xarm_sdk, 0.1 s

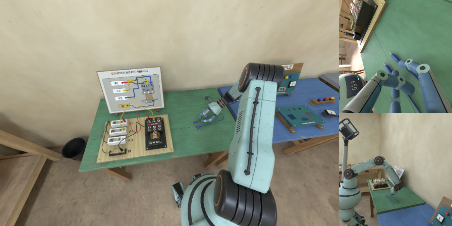R 400 -189 42, 0 74 -67, 1 -67 -74, 26, tips 0 28 102, 15 8 147, -15 8 147. Base. Head -20 53. Camera 42 185 718, 56 -20 -80, -34 -94 0
arm.set_servo_cartesian([399.9, -189.0, 41.8, -132.3, -0.7, 0.4])
arm.set_gripper_position(156)
arm.move_thumb(0.0, 28.3, 102.3)
arm.move_index(15.2, 8.2, 146.7)
arm.move_middle(-15.2, 8.5, 146.6)
base.move(0.0, 0.0, 0.0)
head.move(-19.8, 53.1)

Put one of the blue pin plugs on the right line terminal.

arm.set_servo_cartesian([400.0, -173.4, 38.2, -132.3, -0.7, 0.7])
arm.move_thumb(0.0, 28.2, 102.3)
arm.move_index(15.0, 8.0, 146.2)
arm.move_middle(-14.9, 8.3, 146.4)
base.move(0.1, 0.0, 0.0)
